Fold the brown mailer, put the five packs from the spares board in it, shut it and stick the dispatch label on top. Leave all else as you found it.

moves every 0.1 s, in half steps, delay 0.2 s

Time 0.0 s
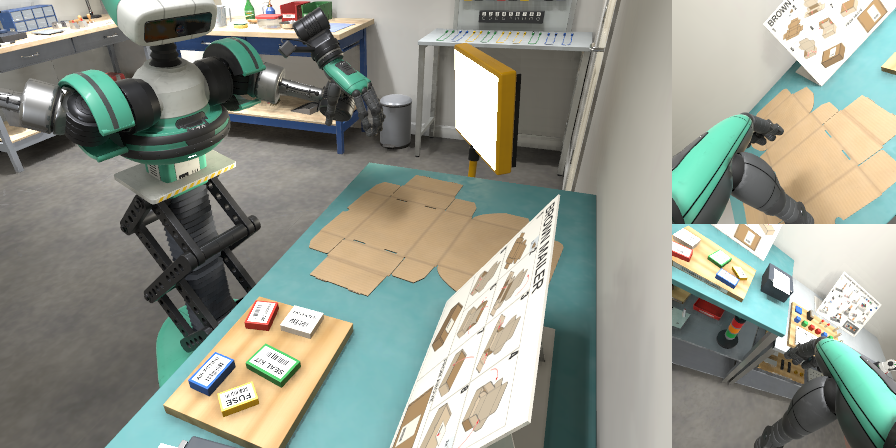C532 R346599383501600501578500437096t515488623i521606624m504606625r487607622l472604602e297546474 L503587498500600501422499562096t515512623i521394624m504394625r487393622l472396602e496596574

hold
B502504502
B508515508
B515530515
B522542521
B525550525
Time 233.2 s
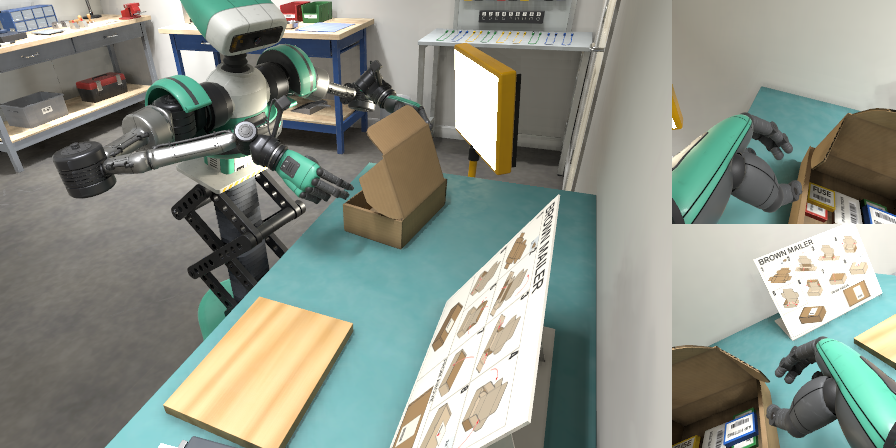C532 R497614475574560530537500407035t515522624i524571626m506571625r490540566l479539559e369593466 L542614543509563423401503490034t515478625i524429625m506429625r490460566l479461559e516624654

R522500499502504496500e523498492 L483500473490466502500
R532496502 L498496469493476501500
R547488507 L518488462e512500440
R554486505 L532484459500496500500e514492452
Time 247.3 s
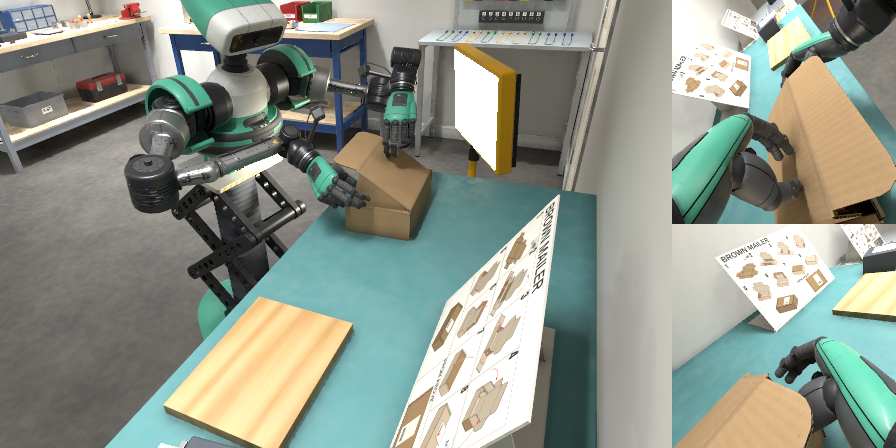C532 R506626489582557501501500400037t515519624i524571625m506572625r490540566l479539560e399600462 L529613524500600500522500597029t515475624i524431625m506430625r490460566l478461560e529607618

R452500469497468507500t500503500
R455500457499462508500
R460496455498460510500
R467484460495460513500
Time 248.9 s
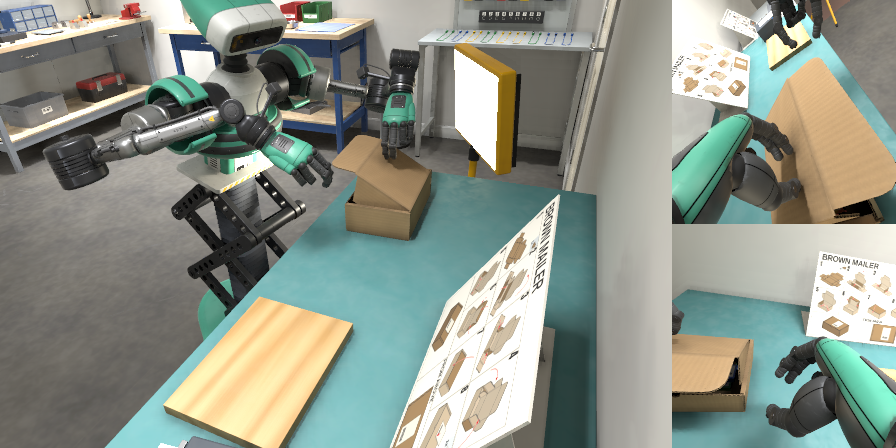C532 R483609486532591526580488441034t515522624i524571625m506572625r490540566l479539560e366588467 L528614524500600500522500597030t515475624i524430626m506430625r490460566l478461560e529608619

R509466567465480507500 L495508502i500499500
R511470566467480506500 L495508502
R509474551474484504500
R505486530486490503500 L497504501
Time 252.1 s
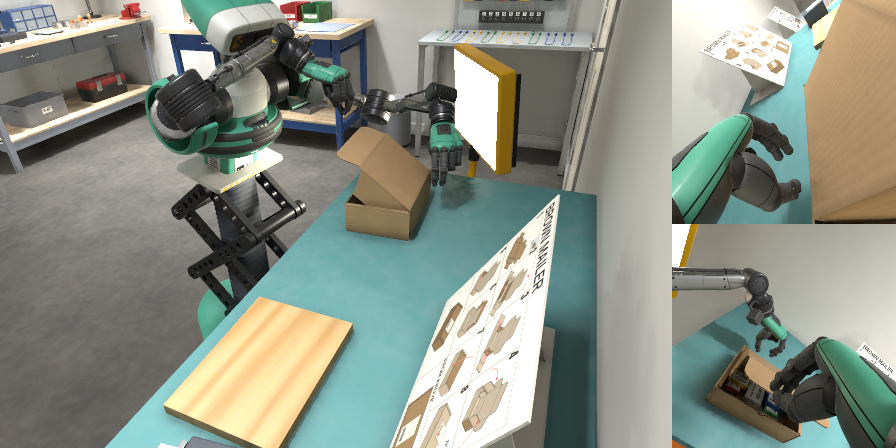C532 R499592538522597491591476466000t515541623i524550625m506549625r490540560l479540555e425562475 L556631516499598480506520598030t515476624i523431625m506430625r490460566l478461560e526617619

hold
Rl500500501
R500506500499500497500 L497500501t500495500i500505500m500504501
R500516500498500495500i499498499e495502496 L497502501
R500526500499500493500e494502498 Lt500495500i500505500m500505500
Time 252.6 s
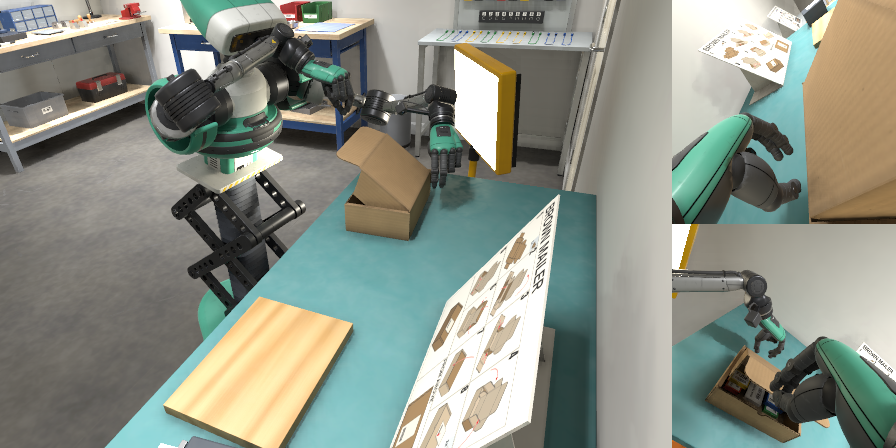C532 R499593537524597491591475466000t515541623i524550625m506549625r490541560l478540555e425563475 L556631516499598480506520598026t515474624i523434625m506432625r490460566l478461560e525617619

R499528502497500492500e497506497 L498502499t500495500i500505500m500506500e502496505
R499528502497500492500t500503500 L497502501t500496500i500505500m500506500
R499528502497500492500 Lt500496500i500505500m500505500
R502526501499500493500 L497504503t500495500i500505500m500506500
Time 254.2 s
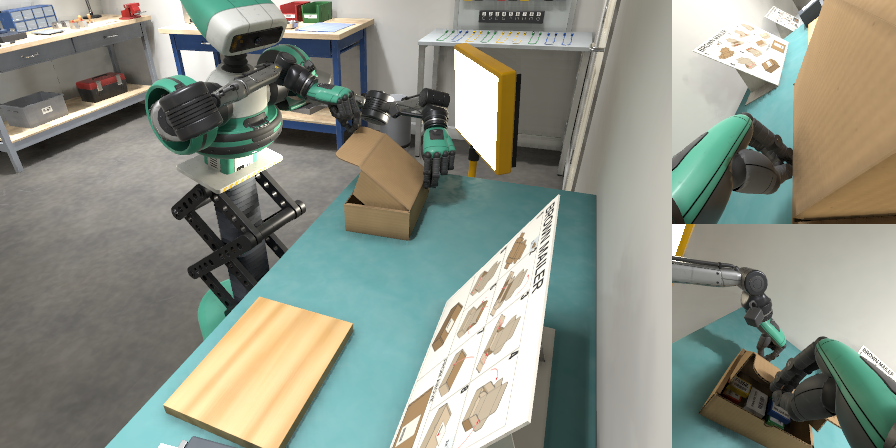C532 R503603536533593488588464467000t515541624i523550625m506550625r490541560l478540555e426567473 L552634517499598480506520598000t516456624i524450625m506451625r490460562l479460556e525619623

Lt500499499r500499498l500500498
R500506500498500499500 Ll500499499
R500510500499500497500 Lr499499500
R499514502499500497500 Li500502499r499499501l500500501
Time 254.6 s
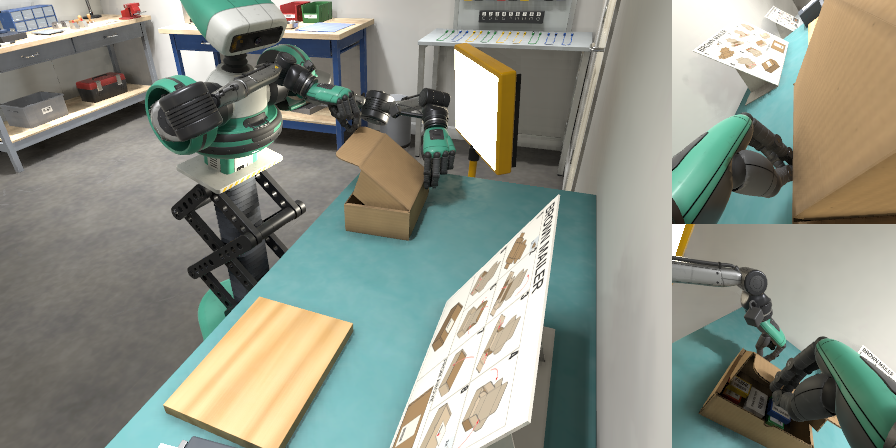C532 R503604536534593487587464468000t515541624i523550625m506550625r490541560l478540555e426567473 L552634517499598480506520598000t515458623i524449626m505450625r491459559l479459553e525618623

R500516500500500496500
R500518500498500495500
R501520498498500495500
R503520499498500495500i500499500 Lt500497500i499503499m501502499
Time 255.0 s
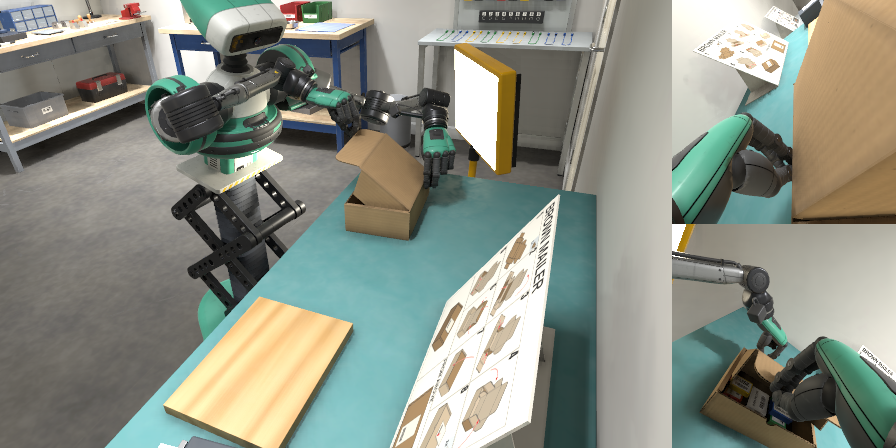C532 R503607536537592486586461468000t515541624i523549625m506549624r490541560l478540555e426569473 L552634517499598480506520598000t515458623i524449625m505450625r490459560l478460554e525618623

R505524498497500492500e504504502
R508530497497500492500
R508530497497500492500
R506520496498500495500 L497500501l501500501
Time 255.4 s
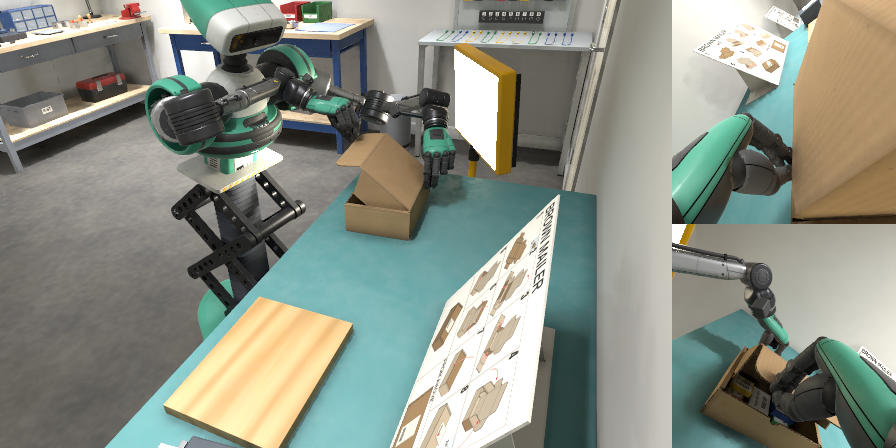C532 R503611536541590485584457469000t515540624i523548625m506548624r490541560l478540555e427570473 L553634517499598480506520598000t515458624i524449626m506450625r490459560l478460554e525618623

R505508498 Li499503499r500500501
Lt502481492i497510496m499509495
Ri500501500 Lt504467481i495518491m498516490r500500499
Lt506461475i493521488m498519487r500499498l500500498
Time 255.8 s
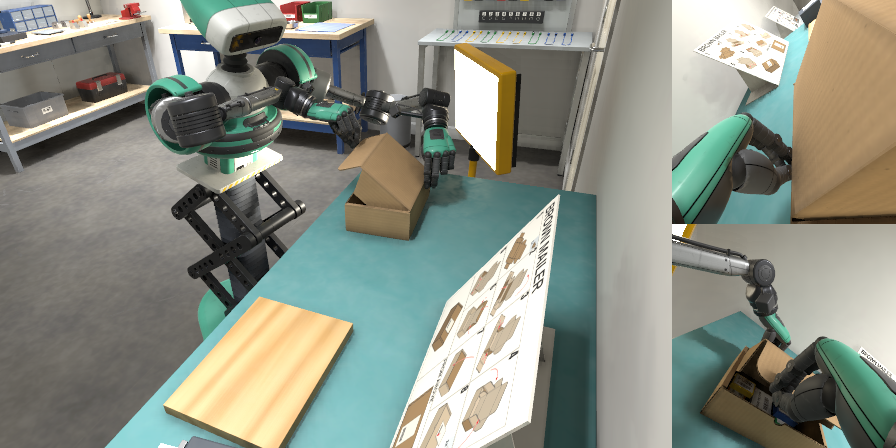C532 R504613536543589484583454469000t515540624i523548625m506548624r490541560l478540555e428572473 L552634517499598480506520598000t516456624i524449626m506450625r490459561l479460555e525618623

Li494522488r500499497
Lt506463475i494523488m498518488l500500498
R509510495499500497500 Lt506466477i493521489r500499498l500499498
R519520491498500495500t500503499 Lt505470481i494519490m499515490r500499498
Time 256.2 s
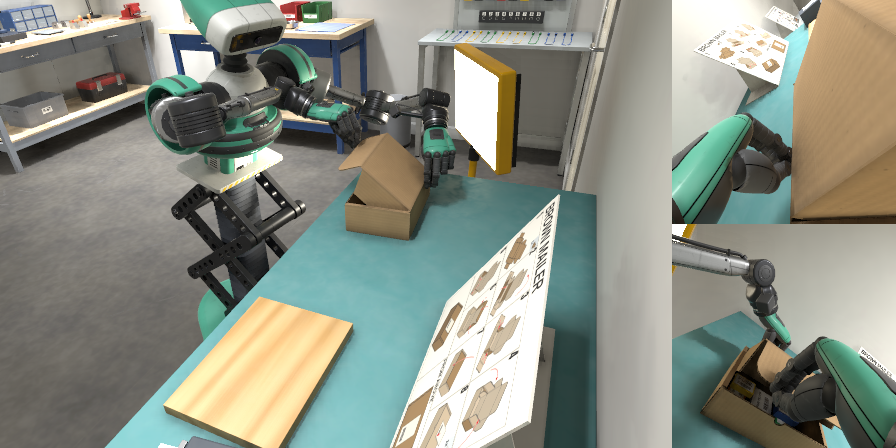C532 R504613536543589484583454469000t515540624i523548625m506548624r490541560l478540555e428572473 L552634517499598480506520598000t515451622i524450625m506453624r490458558l478460553e525618623

R524526489498502495500 Lt504475485i495516492m499512492r500500499
R524522490498502495500 Lt503478488i495514493m499511493r500499498l500499499
R516514494498500495500 Lt502482490i497512495m499509495r500499498l500499498
Lt501487493i498510496m499506497r500499498
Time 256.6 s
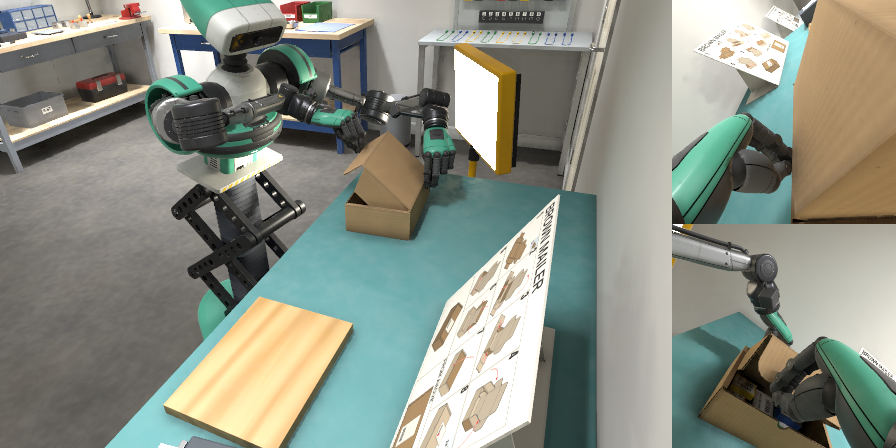C532 R508618534546587482582451470000t515540624i523548625m506548624r490541560l478540555e429574473 L552634517499598480506520598000t515452622i523449626m506453624r490457556l478458551e525618623

R503502497i501501500 Lt499495497i499506498m498502499r500499498l500499498
Lt498499498i498502500m497500500r499499498l500499498
Lt499504500i499500501m500497502r499499499l500500499
R505506498 Lr500501502l501502503
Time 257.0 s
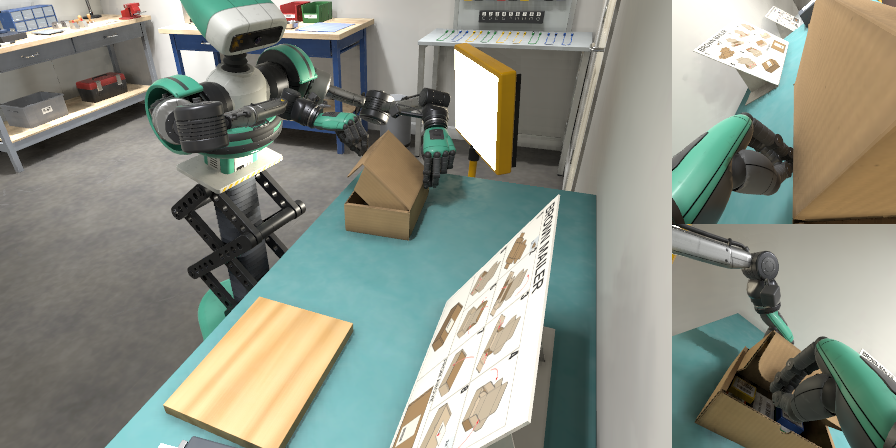C532 R509618534547587482581450470000t515540624i524549624m506549624r490541560l478540555e429575473 L552634517499598480506520598000t515454622i525450626m504452624r490456554l477457549e525618623

R518522493 Lm500498501r500502504l501502504
R529534488e510516502 L498496499r500502505l501502504
R526532489e509510504 L498482499l501501503
R516520494i499499500 L495466502r500500502
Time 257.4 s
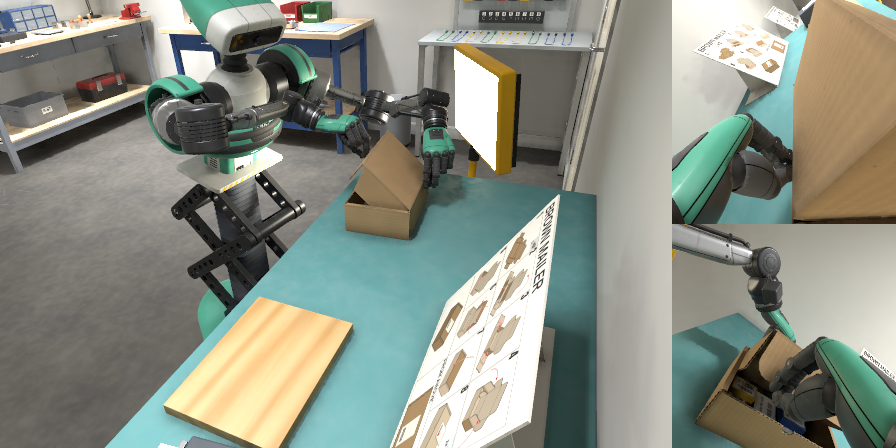C532 R511622533547587482581450470000t515540624i524549625m506549624r490541560l478540555e430577473 L552634517499598480506520598000t515457622i524450626m504451625r490458558l478459552e525618623

R508508497 L482452507r500500501
L466456514l500500501
L459456515
L458460517r500500501
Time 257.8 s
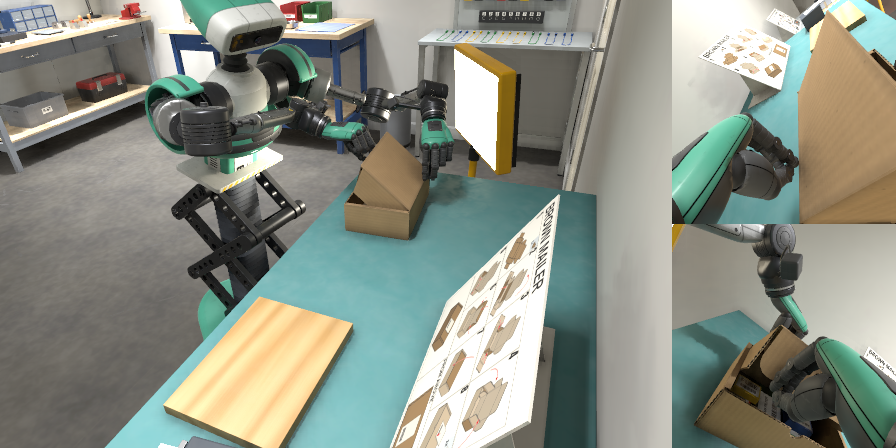C532 R514624532547587482581450470000t515540624i523550625m506548624r490541560l478540555e431578473 L548625519499598479506521598000t515457622i524450626m504450625r490458560l478460554e526616624

L458462517
R501504498 L459468515
R500510500 L467480512l501500500
R498518499 L475498509
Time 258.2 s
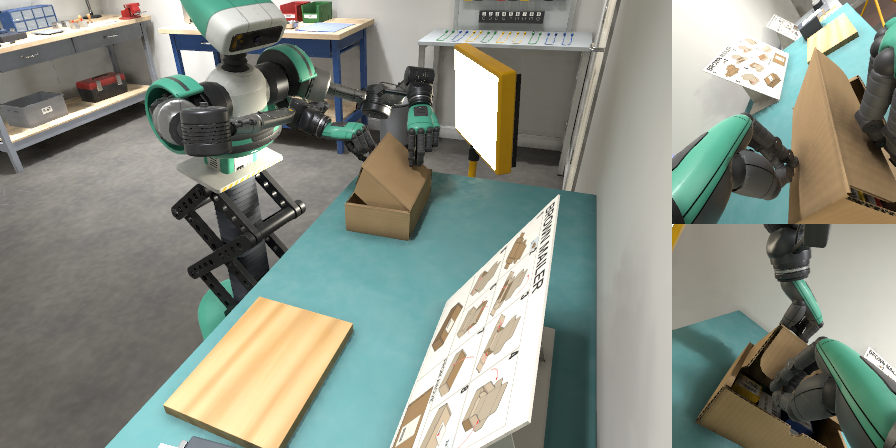C532 R514625532547587482581450470000t515540624i523550625m506548624r490541560l478540555e431578473 L540618522499598479506521598000t515457622i524450626m504450625r490458561l478460555e527614627

R498524499 L485516505
R496524500m500501501 L493528501
R492516503m500502501 L497534501m501500500
R490508504 L497538501
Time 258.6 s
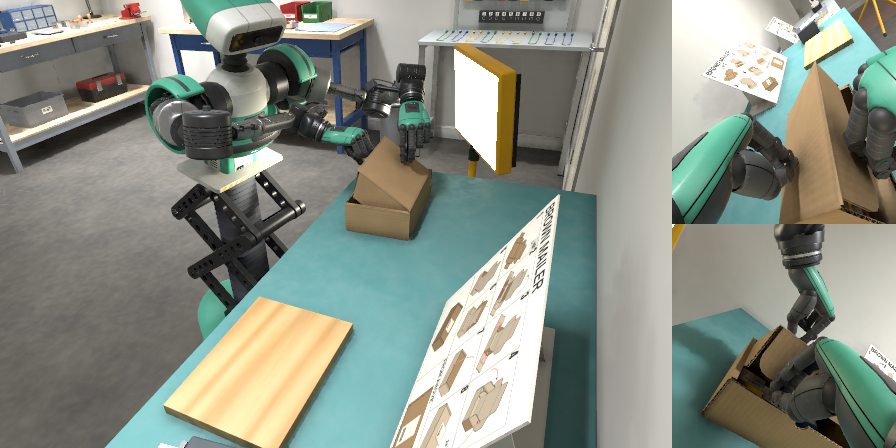C532 R513629532547587482581450470000t515540624i523550625m506547624r490541560l478540555e432580473 L537619523499598479506521598000t515457622i524451625m504450625r490458561l479460555e526615629

R490502504 L500534500
R490500502 L500530500
R493498501 L502520501500500500500
R497498501m500501500
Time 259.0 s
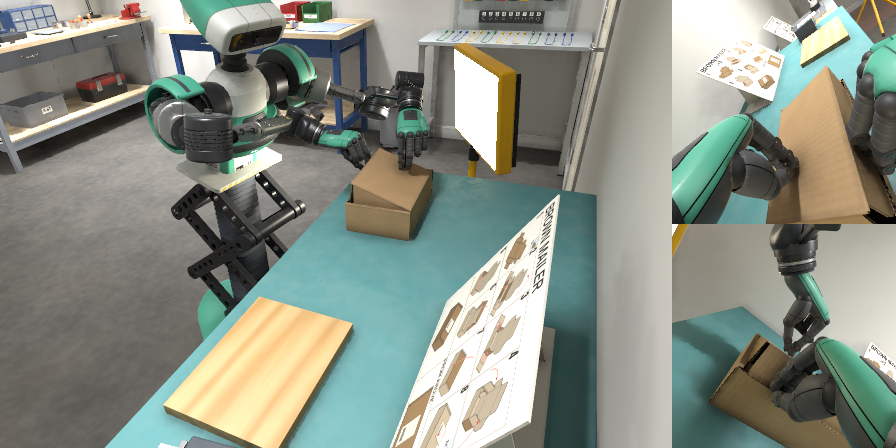C532 R510630533547587482581450470000t515540624i523550625m506548625r490541560l478540555e432581473 L537624523499598479506521598000t515457622i524451625m505450625r490458561l479460555e525618630

Lt501488496i499505498m499506497
L503504499t504473486i496513493m499513491
Lt506461475i493520488m498520486r500500498l500500499
R485488494502500505500e485484494 L500508500i493518490r500499497l500499498
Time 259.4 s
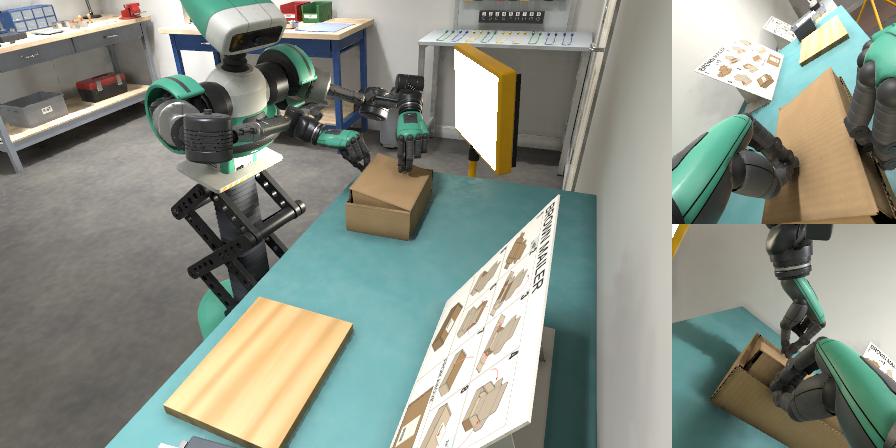C532 R510630533547587482581450470000t515541624i523550625m506549624r490541560l478540555e432581473 L537625523499598479506521598000t515454621i525453625m505452624r490458561l479460555e525618631

R465470485505500513500e460474481 L499514502t505465477i493515491m497518488
R457458469508498517500m500499500e432468471 L500518500i494517490r500499497l500499498
R460456455508494517500e411476464 L500516500t506465477i494519489m498518488l500499498
R471462440509490515500 L500518500t506466477
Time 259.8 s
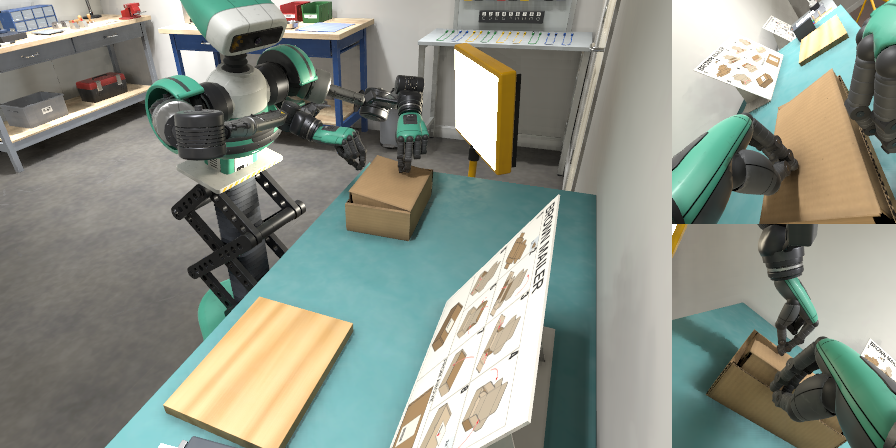C532 R503624529540591486585458469000t515541624i523550625m506550625r490541560l478540555e425577470 L536626523499598479506521598000t515450621i523453624m506452624r490457557l478459552e525619631

R478464428510488513500t500503499 L500518500t504475484i496513493m498514492
R483466423511488511500 L500516500t502482489i497510495m499510494r500499498l500499498
R483466423511486509500 L500514500t501488492i499507497m498507496
R486470435511488509500 L500514500t499489493i499506498m497506497r500499498
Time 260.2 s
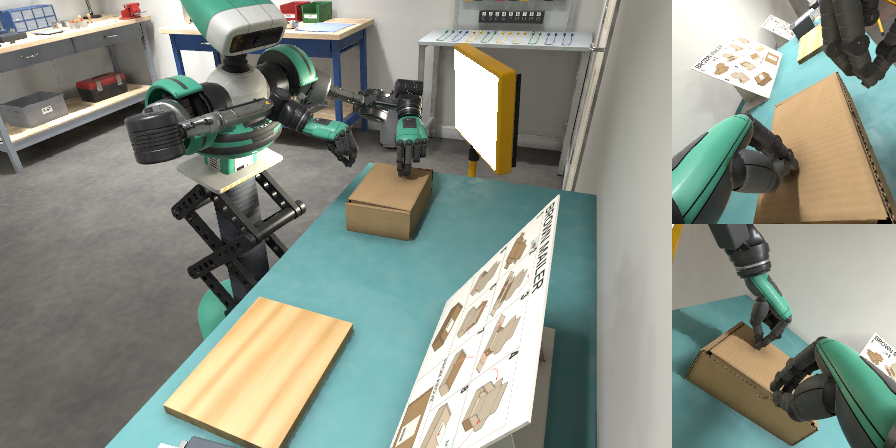C532 R499618516532594496591468474000t515541624i523550625m506549625r490541560l478540555e403576463 L536629523499598479506521598000t517450621i526453624m507452624r490456555l478457550e525620632

R490478452508492506500 Lt498498498i499500501m499502500r499499498l500499498
R496488474 L502510501t498510503i500495502m502495503
R499496491502498501500 Lt498510503i501495502r500500501l501501502
Lr500501504l501502504
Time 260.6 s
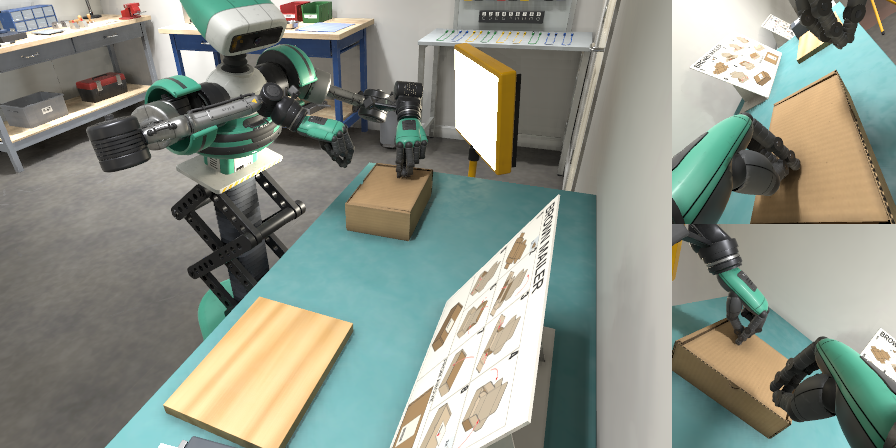C532 R497614508529596502593472477000t515541624i523550625m506549625r490541560l478540555e390578463 L536629523499598479506521598000t515448618i526452625m504455623r490456554l477456548e524620632

Lr500502505l501502505
Lt496508502m500496503r500502504l501502504
hold
Lt496509502i501498500m499495503r500500501
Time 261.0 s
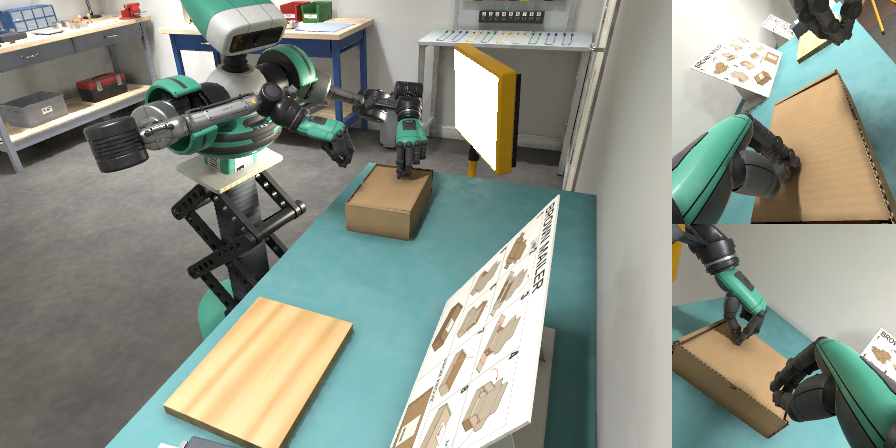C532 R497614508529596502593472477000t515541624i523550625m506549625r490541560l478540555e390578463 L536629523499598479506521598000t516449618i526451625m505454623r490458559l478459553e524620632

Lt495508502r500500501
L500508500t495508502i502497501l500500501
hold
hold
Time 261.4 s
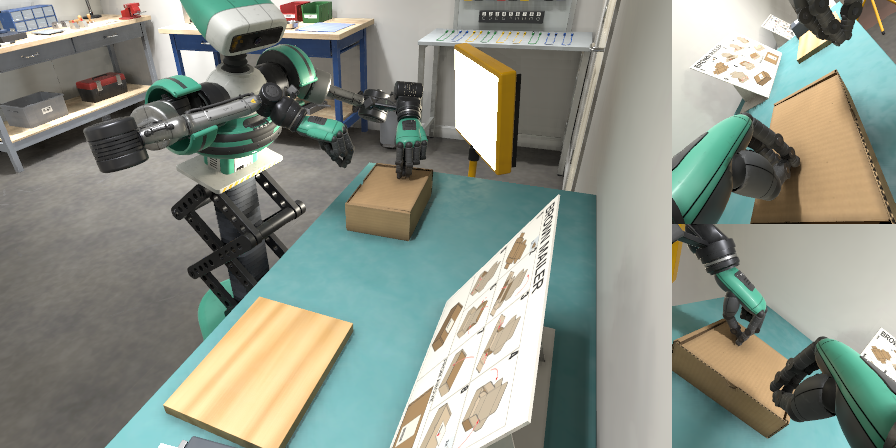C532 R497614508529596502593472477000t515541624i523550625m506549625r490541560l478540555e390578463 L536629523499598479506521598000t516450617i526450625m504455623r490458560l478460554e524620632

hold
R493490454496500498500e466500503 L501476507504496502500
R487482412495500496500t499497500i501505501m501506500r500500502l501500501 L501448518506492500500
R483476391494502493500t499488501i502514502m501515501l500500502 L504430536507484503500
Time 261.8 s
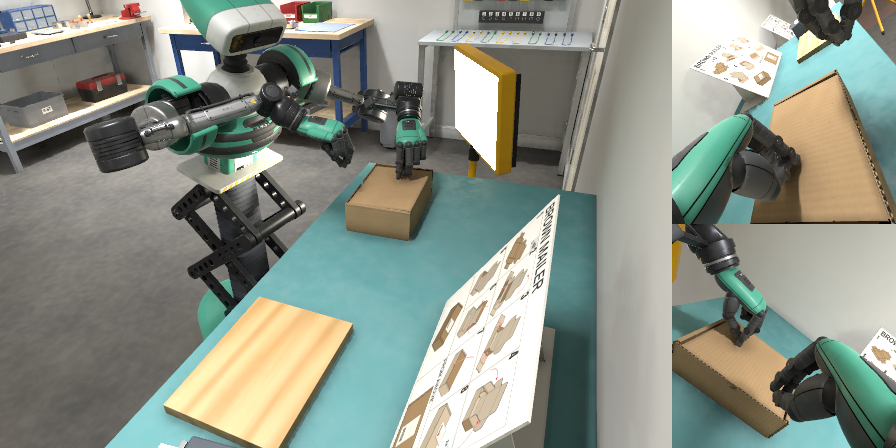C532 R497614506529596502593472478000t515541624i523550625m506549625r490541560l478540555e388578463 L536629524499598480506520598000t516450617i528448626m504455623r490458560l478460555e524619632

R482486403494504493500t499484500i500518500m500517500r500500502 L505442554509476508500t495507502i499501500
R485488418492506492500t500487500m500514500r500500502l500500502 L514452575510470513500
R487494427492508492500r500500502 L518460590508466517500
R489496433490506493500i500503500r500500502 L519466599509464519500
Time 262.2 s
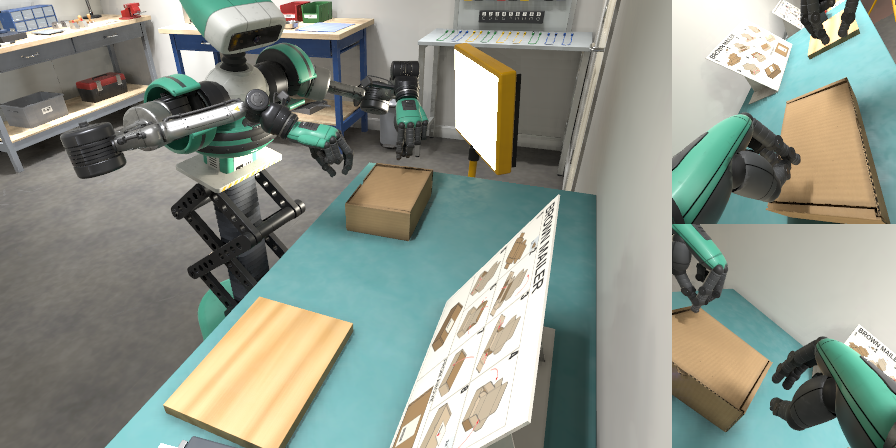C532 R494610484534594497591466476027t514526624i524567625m506568625r490541563l478540557e375582464 L538616536496599486487514598000t515451617i527448626m504454623r490458560l478460555e526613638

R489496434490506493500t501499500r500500502l500500501 L517466598509464519500
R489496439492506494500 L515468587509468515500
R491498450494506493500r500499501 L512474570508474512500
R495498470r500499501l501499501 L508486543505484509500
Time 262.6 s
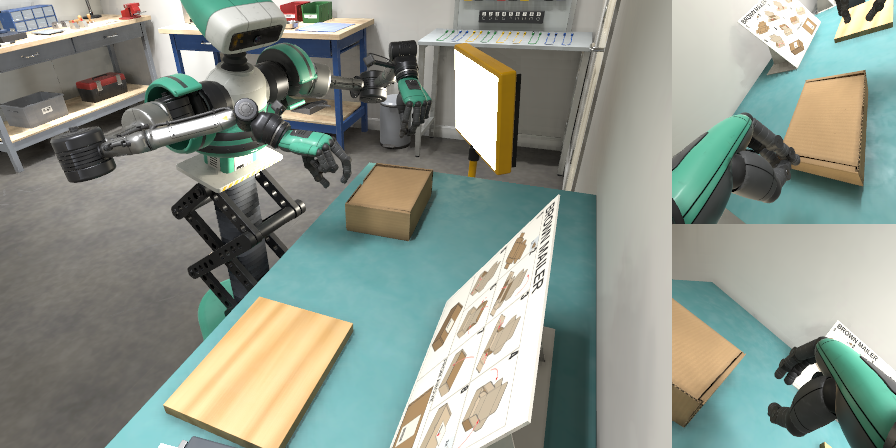C532 R492609473538592490589461475030t515524624i524569625m506569625r490541565l478540558e369584466 L540610553489599488465507593000t515451617i527449626m504454623r490458560l478460555e523607652

R498500488 Li499501500
L501500503
R500500500
hold
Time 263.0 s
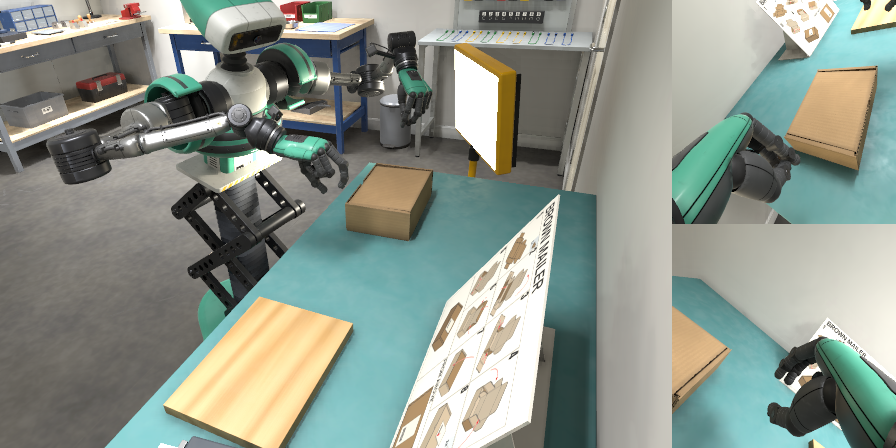C532 R492609469539591489588459474030t515524624i524569625m506569625r490540566l479539559e367585466 L541608558486598489458504591000t515452617i527449626m504454623r490458560l478460555e522606656

hold
hold
R499498502
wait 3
B501497499
B505487496
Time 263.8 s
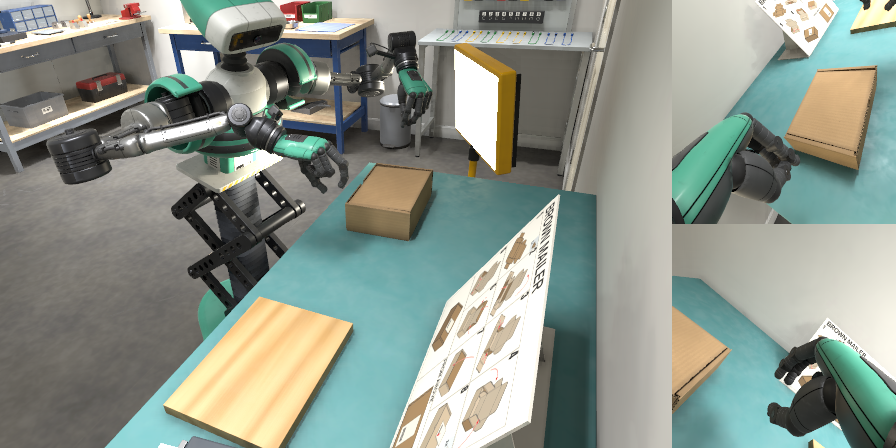C532 R492609469539591488588459474030t515524624i524569625m506569625r490540566l479539559e367585466 L541608558486598489458504591000t515452617i526449626m504454623r490458560l478460555e522606656

B511473493
B517460489
B520450486
B523443484
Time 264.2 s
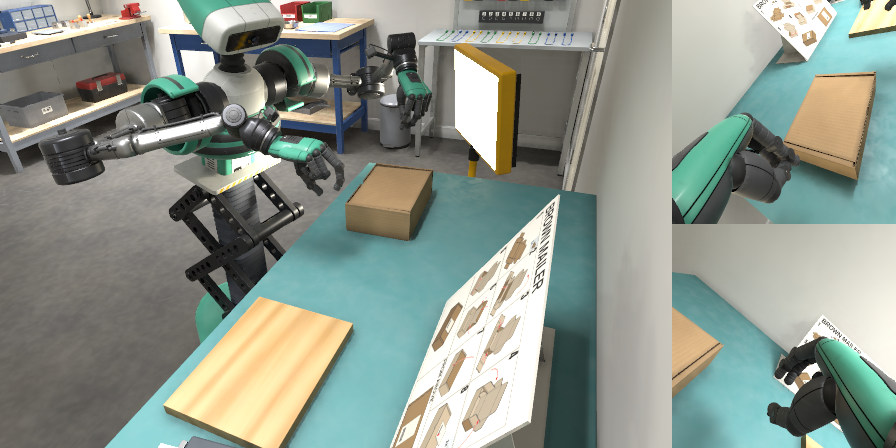C532 R486609456539591487587459472030t515524624i524569625m506569625r490540566l479539559e363585457 L538608544486598489460504592000t515452617i526449626m504454623r490458560l478460555e521606644

B523440484
B523443485
B520449486
B517460489
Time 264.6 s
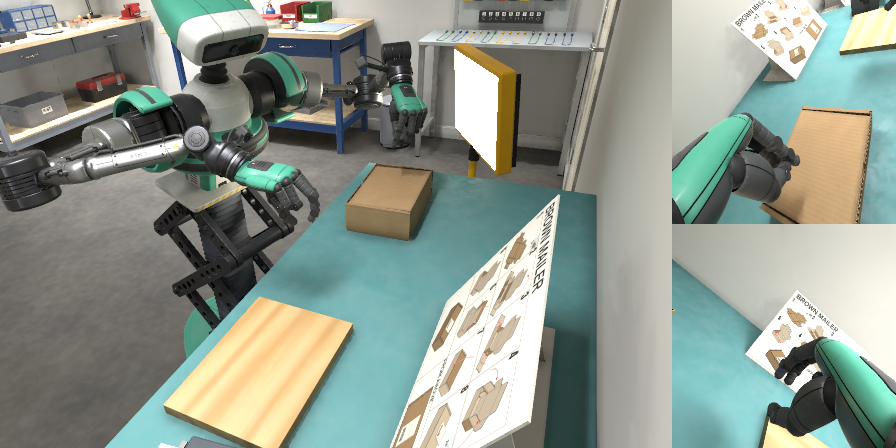C532 R474609428539591486586459469030t515524624i524569625m506569625r490540566l479539559e351585436 L529608513485598491464504593000t515452617i526449626m504454623r490458560l478460555e517606616

B511472492
hold
hold
hold
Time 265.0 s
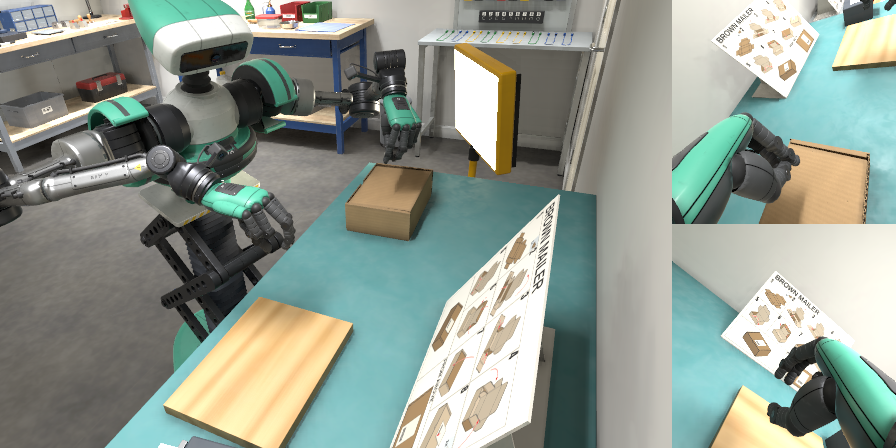C532 R468609416538591486585459467030t515524624i524569625m506569625r490540566l479539559e344585425 L525608501485599491466503594000t515452617i526449626m504454623r490458560l478460555e514606600

Lt496506502
hold
Lm499495503
hold
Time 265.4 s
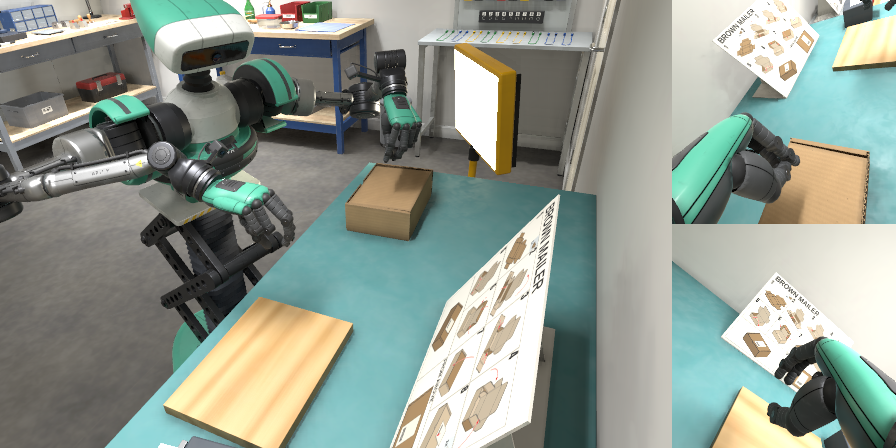C532 R468609417538591485585459467030t515524624i524569625m506569625r490540566l479539559e344585425 L525608502485598491466504594000t515452617i526449626m504454623r490458560l478460555e514606601

hold
hold
Lm500498501
Re503514499 Lt497504502e500502500
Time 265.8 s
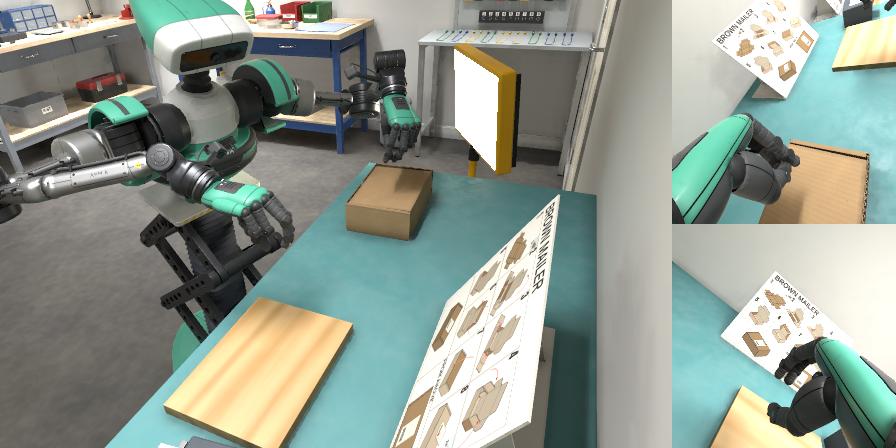C532 R468609417538591485585459467030t515524624i524569625m506569625r490540566l479539559e344585425 L525608502485598491466504594000t515454618i526450626m504452625r490458560l478460555e514606601

Lt496516504i500498501m501496502r500501506l501501505
Re503524499 Lt497513503
Li500499500
Re507522499 Lt500503501i499500500m501500500
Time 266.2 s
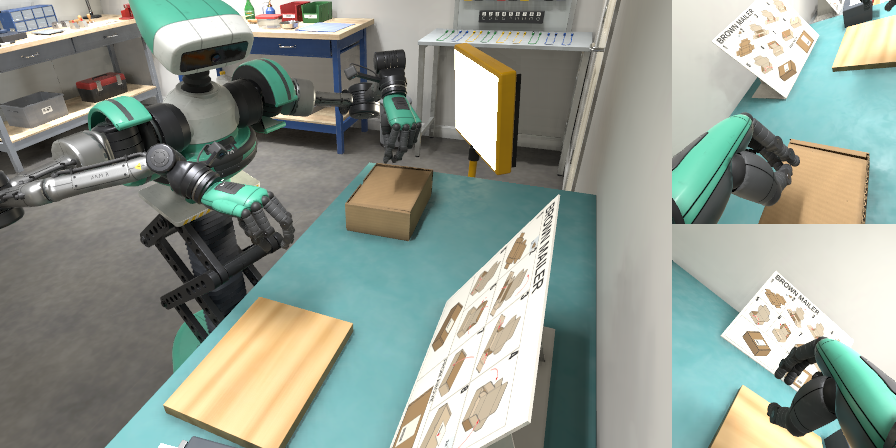C532 R468609417538591485585459467030t515524624i524569625m506570625r490540566l479539559e345588425 L525608502485598491466504594002t512466621i526448626m504448627r490460566l479461559e514606601

Re505524498 Lt501501501i499501500
Re505528498 Lt501500502m501501499
Re507526499 Lt502496499i498505498m500505497r500500499
Re507526499 Lt504478492i496513494m499513492r500500497l500500498
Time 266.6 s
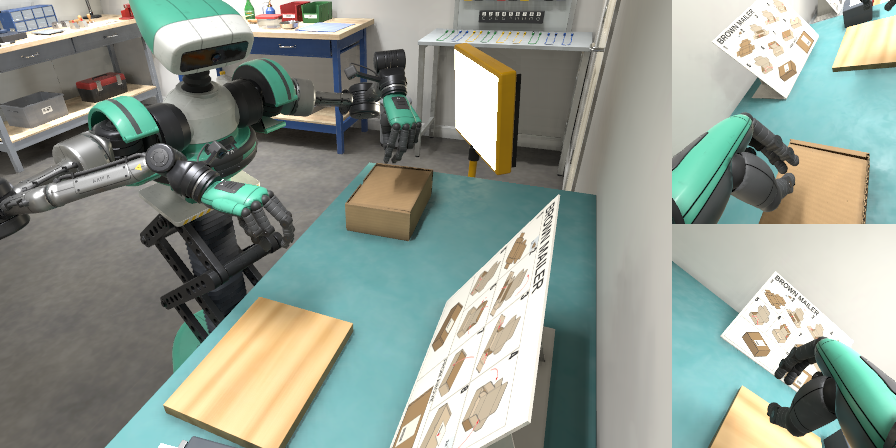C532 R468609417538591485585459467030t515524624i524569625m506570625r490540566l479539559e346592424 L525608502485598491466504594003t512467623i525449626m506449626r490459566l479461560e514606601

Re509528499 Lt506464482i494519490m498519487
Re509532499 Lt506466480i494516491m497517488r500500497l501500497
Re511536500 Lt504474486i496511494m496513491r500500497l501499497
Re515542500 Lt504483491i498509496m497509494r500500497
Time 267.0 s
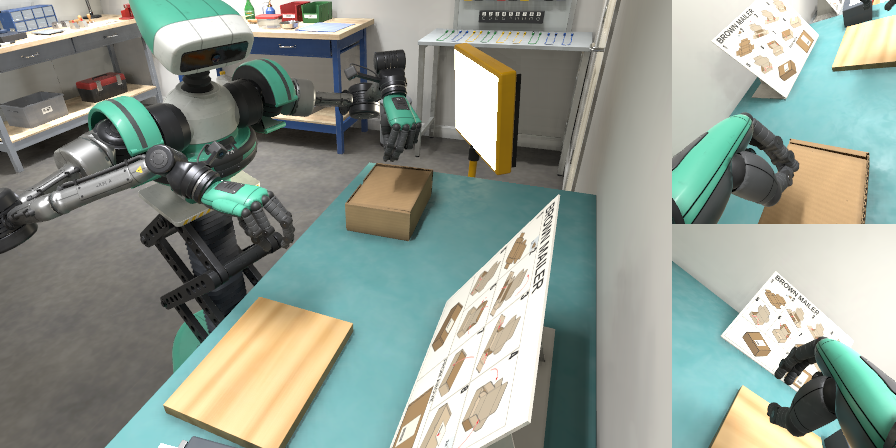C532 R468609417538591486585459467030t515524624i524569625m506570625r490540566l479539559e347598424 L525608502485598491466504594000t514457620i522455623m506453624r490459563l479461557e514606601

Re519548501 Lt503491495i500505498m498505497r500500497l500500498
R500500500e522556505 Lt502498498i500501499m497501499r500500497l500500498
Re529562508 Lt500506501i500495502m497497501l500500498
R498502499e535568510 Lt500508502i501495502m500496502r500499497l500499498
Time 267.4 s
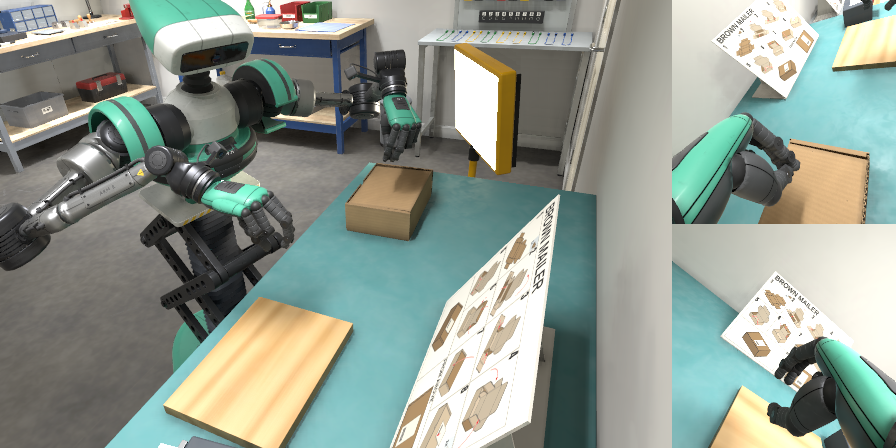C532 R468609417539591486585459467030t515524624i524569625m506570625r490540566l479539559e351607424 L525608502485598491466504594000t515459619i524454624m505452624r490460559l479460554e514606601

Re541574515 Li501497501r500499499
R488502486e526562520 Lt501491497i498506497m500505497r500499500l500499500
R460500455499500497500e475528524 Lt504472488i495513493m499514491r500499501l500500501
R432500424496500494500e430502527 Lt506463479i495516490m498519487r500499500l501500500
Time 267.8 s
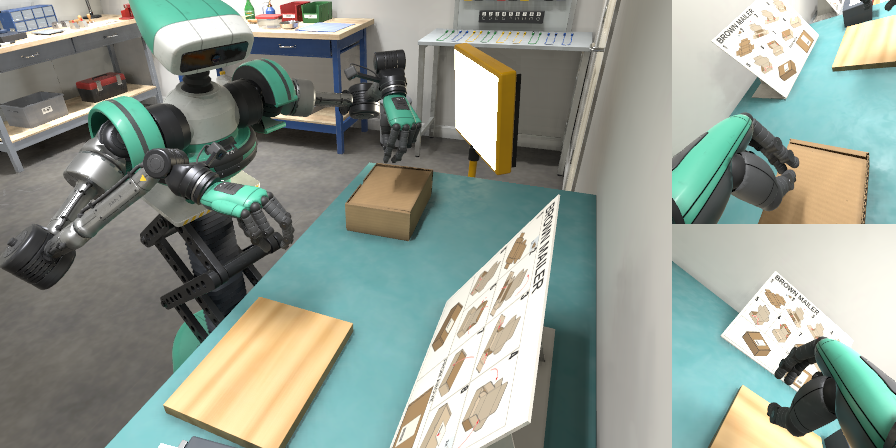C532 R467609416539591486585459468030t515524624i524569625m506570625r490540566l479539559e357621427 L525608502485598491466504594000t514461620i523455624m505452624r490459558l478459553e514606601

R417498409495498491500e421498532 Lt505471484i496511493m498513491r500499498l500499498
R417500409497498492500e442512534 Lt504481490i497508496m497509495l500499498
R420500407498498495500e465522531 Lt502489494i500506497m497505497r499499498l500499498
R422500408498498495500 Lt501497498i501502499m497501500r499499498l500499498
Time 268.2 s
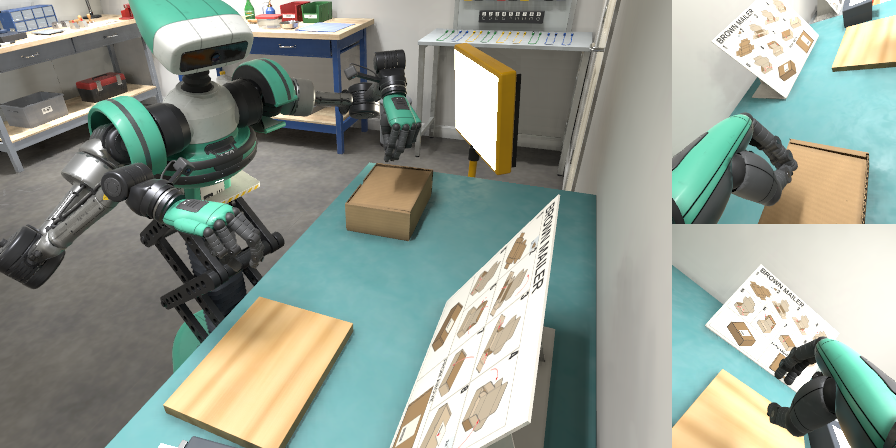C532 R452609398544588484583453470030t515524624i524569625m506570625r490540566l479539559e344622434 L525608502485598491466504594000t516457619i525454624m507453623r490458556l478458551e514606601

R421500410497498492500 Lt500506501i499496502m498497502r499499498
R419500409497498492500 Lt500511503i500495502m501495503
R419500409496498494500 Lr500500502l501501502
R419500409496498494500 Lt501493498i498505498m500504498r500501504l501502504
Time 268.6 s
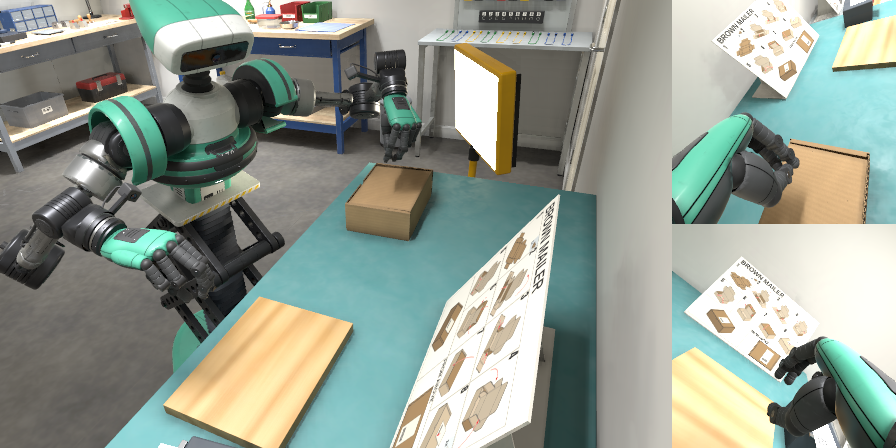C532 R436609380549585484581448472030t515524624i524569625m506570625r490540566l479539559e341628438 L525608502485598491466504594000t515463620i525450626m504450625r490457555l478457550e514606601

R421500410497498492500 Lt504473488i495514493m499514491
R419502409499498493500 Lt506463479i494520489m499519487r500500501l500500501
R419500409498498495500 Lt505471483i495516491m498514490r500499498l500499498
R419500409496498494500 Lt502479488i496512494m497509494
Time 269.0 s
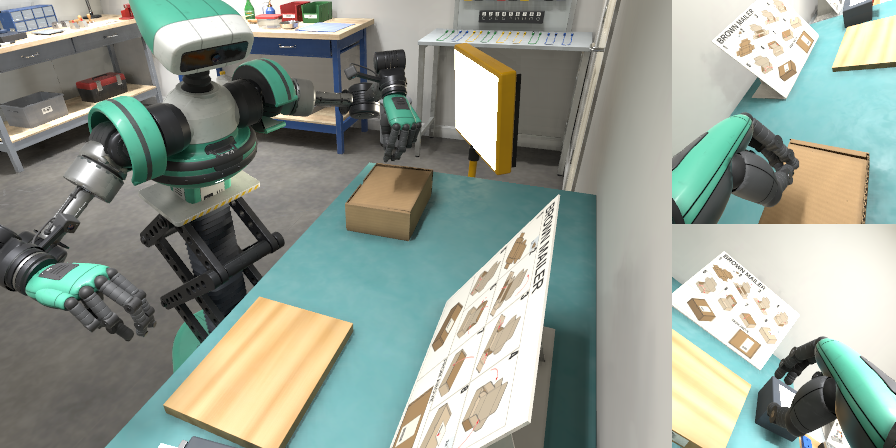C532 R422609364554582483578443475030t515524624i524569625m506570625r490540566l479539559e343627437 L525608502485598491466504594000t517456619i524453624m507455622r490458558l478459553e514606601

R421500410496498494500 Lt501487493i499509496m498505497r500499498l500499498
R439510418498498490500 Lt500495497i503507498m498501500r500499498l500499498
R482534436495500485500 Lt500503500i506503500m499497502r500499498
R528560453492500477500 Lt499512503i502497501m501493504r500499498l500499498
